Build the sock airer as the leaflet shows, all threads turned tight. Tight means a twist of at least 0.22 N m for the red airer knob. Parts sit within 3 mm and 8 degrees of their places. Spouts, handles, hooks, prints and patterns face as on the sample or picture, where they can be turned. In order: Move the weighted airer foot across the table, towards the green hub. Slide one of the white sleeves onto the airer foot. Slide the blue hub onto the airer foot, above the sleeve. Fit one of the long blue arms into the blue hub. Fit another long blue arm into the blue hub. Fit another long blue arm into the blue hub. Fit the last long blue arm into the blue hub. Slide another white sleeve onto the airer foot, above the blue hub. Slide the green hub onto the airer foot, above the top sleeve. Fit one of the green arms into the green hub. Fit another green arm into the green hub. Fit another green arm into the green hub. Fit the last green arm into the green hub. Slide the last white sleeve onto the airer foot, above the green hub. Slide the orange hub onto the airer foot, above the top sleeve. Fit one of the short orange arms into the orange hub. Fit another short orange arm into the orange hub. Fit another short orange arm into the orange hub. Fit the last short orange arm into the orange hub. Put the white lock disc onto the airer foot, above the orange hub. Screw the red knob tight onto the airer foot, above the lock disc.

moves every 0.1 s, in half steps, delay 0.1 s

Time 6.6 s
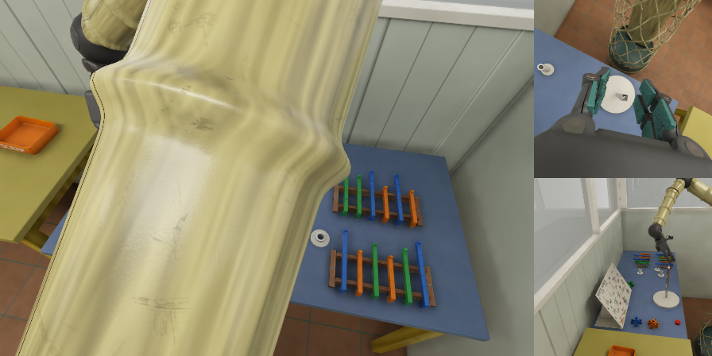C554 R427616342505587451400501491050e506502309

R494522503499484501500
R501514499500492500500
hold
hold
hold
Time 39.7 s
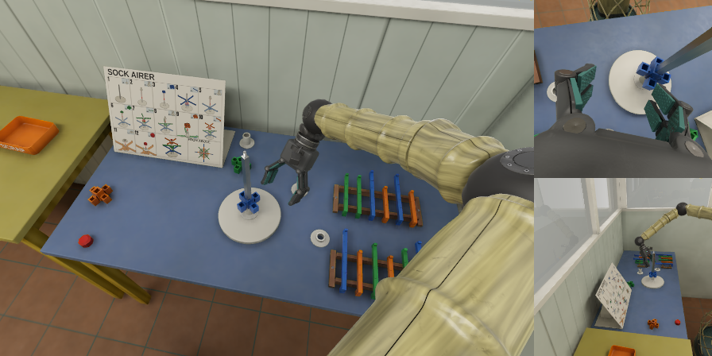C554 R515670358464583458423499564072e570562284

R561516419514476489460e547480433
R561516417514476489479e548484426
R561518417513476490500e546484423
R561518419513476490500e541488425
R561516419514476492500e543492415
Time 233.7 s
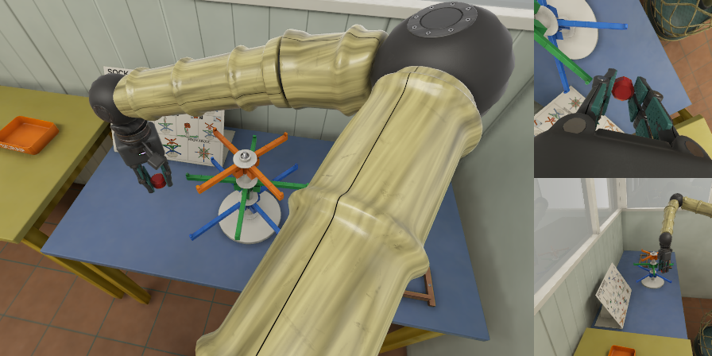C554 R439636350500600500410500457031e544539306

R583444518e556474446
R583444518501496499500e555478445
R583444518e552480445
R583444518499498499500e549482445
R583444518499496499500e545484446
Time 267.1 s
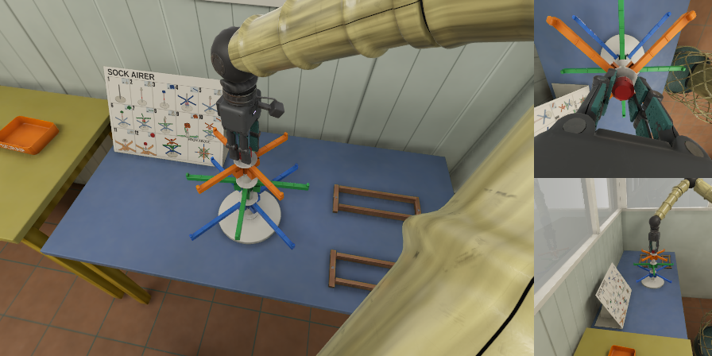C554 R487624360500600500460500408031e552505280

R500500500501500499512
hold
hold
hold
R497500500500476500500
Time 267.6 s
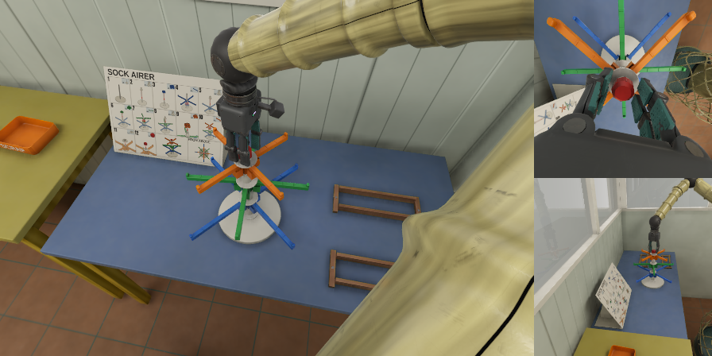C554 R487624360500600501460501408043e552505280

R497500500500434500500e518522499
R500500500500406500500e528536498
R500500500499396501500e528538498
R500500500499396501500e526536498
R497500500500396500500e523534498
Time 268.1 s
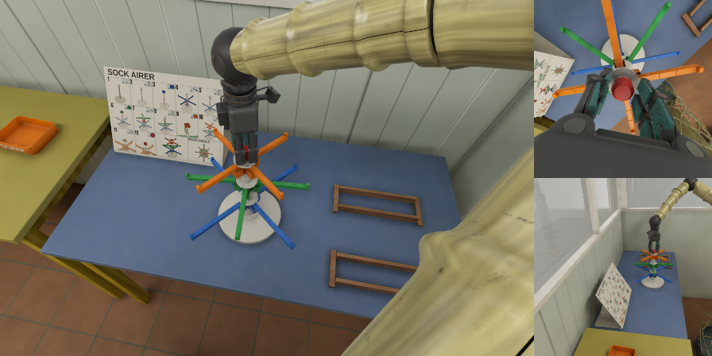C554 R487624360500600500540500408043e558513279

R497500500500394500500
R500500500500394500500e517528498
R500498500500396500500e520532498
R500500500500396500500
R500500500500420500500e510520499
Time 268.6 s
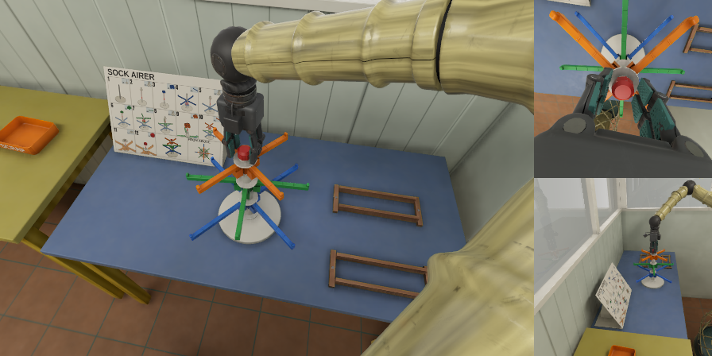C554 R487624360500600500599500485043e563521279

R497500500500462500500
R497500500500490500500
hold
R499500499500502500460
R499500499500502500460
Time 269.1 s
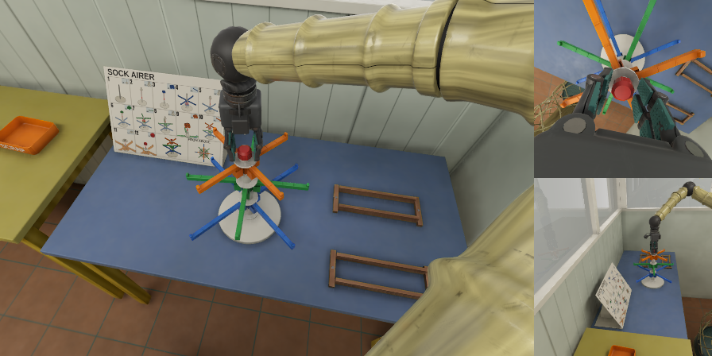C554 R487624360500600500600500502043e564522279

R500500500500500500460
R500500500500500500469
hold
hold
R500500500500516500500
R500500500500542500500
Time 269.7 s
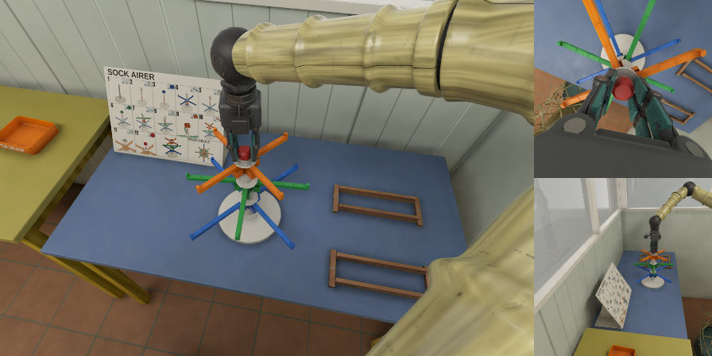C554 R487624360500600500600500498031e563522279

R500500500500564500500e493486501
R500500500500572500500
R500500500500572500500e490482501
R500500500499570499500
R500500500499556499500e490484501
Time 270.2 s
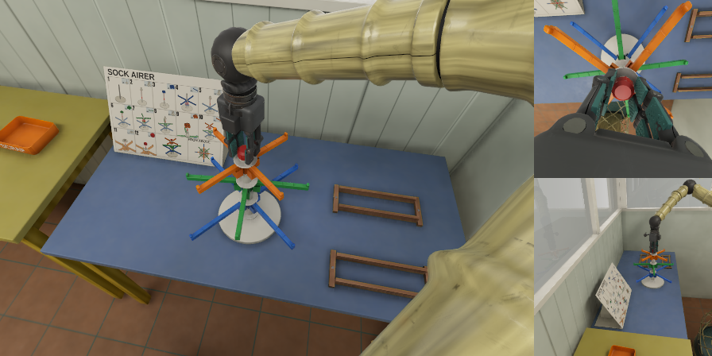C554 R487624360499600500580501440032e561517279

R500500500501530499500
hold
R500500500500502500500
hold
R500500500500512500500
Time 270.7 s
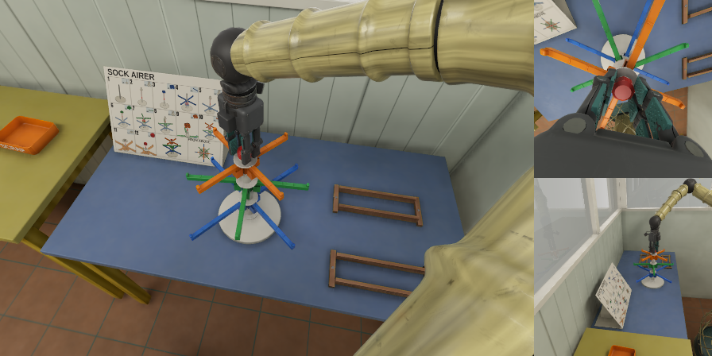C554 R487624360500600501572500431031e560516279

R500500500500534500500e496494501
R500500500500550500500
R500500500500554500500e490486501
R500498500499544499500
R500498500499522499500
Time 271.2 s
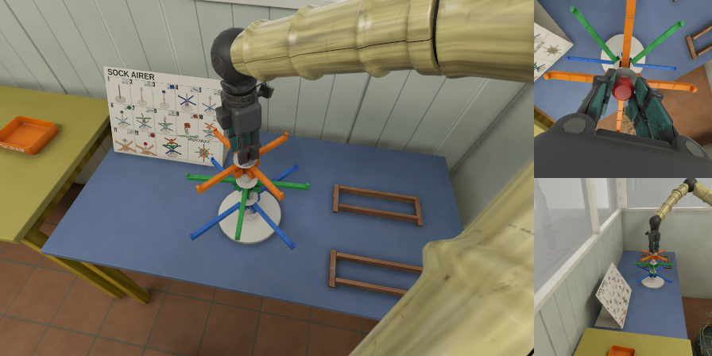C554 R487624360500600500542500409031e558513279

hold
hold
R500500500500530500500e497494500
R500500500500558500500
R500500500501570499500e484478501
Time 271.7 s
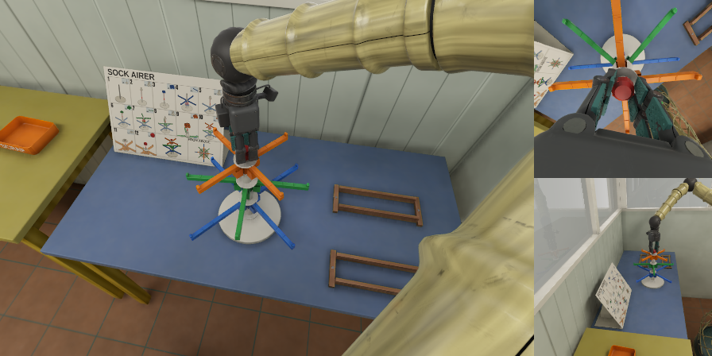C554 R487624360500600500520500402031e557511280

R500498500501572499500
R500498500500570500500e483476502
R500498500500566500500
R500500500500542500500
hold
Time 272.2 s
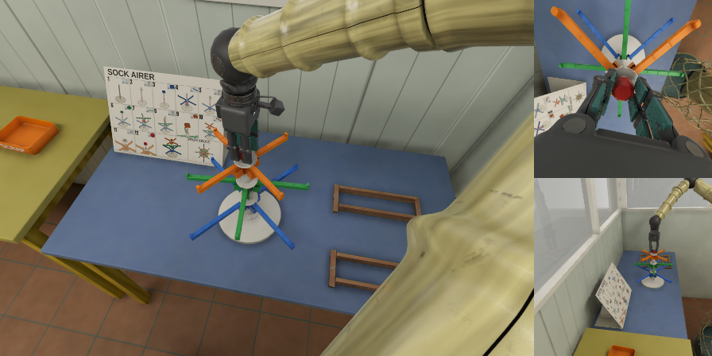C554 R487624360500600500465500407031e553505280

hold
R500500500500502500519
hold
hold
hold
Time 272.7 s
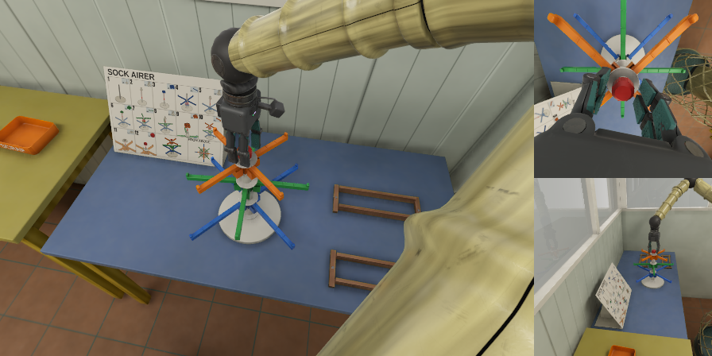C554 R487624360500600500463500407050e552505280

R499496499
R499490499
R499480501e503496492
R499460501e505490485
R500442500e503480477
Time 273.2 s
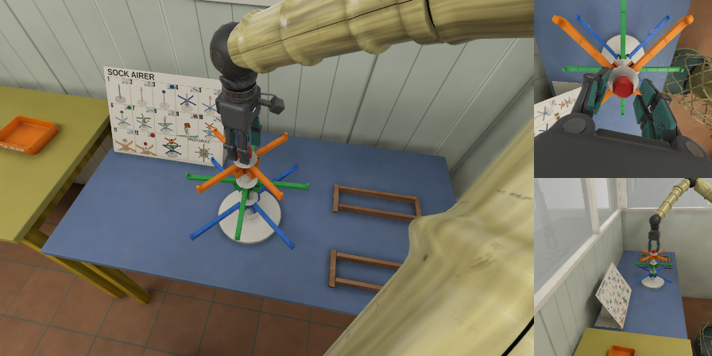C554 R487619360500600501463500407050e553504278

R499430499e501474475
R497424500e501474475
R497428500e499474476
R500438500e499478479
R500456500e500486486
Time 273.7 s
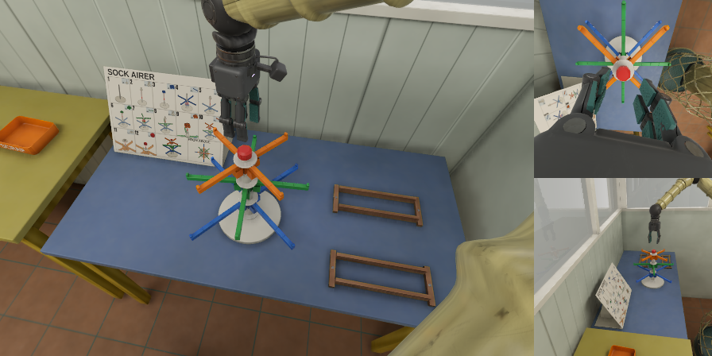C554 R487600360500600501463501407050e553497271

R500472500e499492493
R500488500
hold
hold
hold
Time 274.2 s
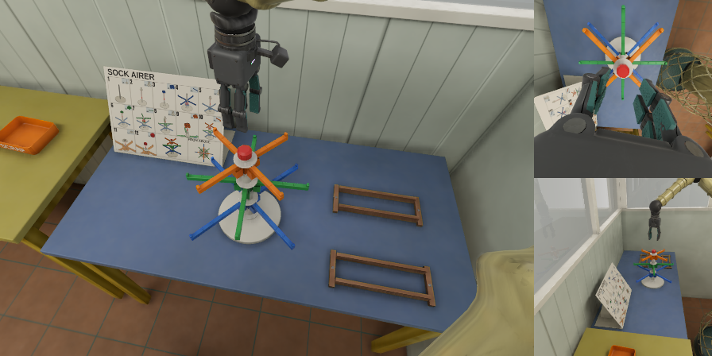C554 R487597360500600500463500407050e553495269

hold
hold
hold
hold
hold
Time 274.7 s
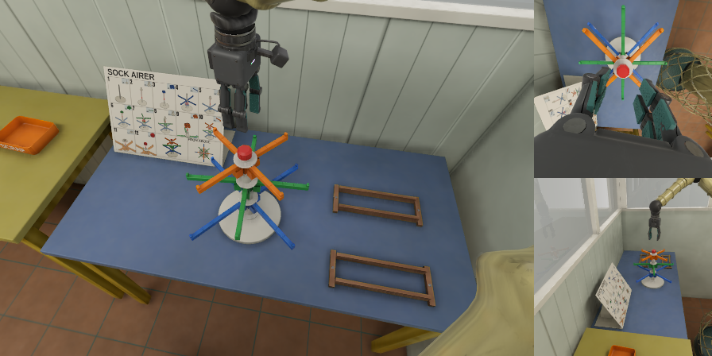C554 R487597360500600500463500407050e553495270

done
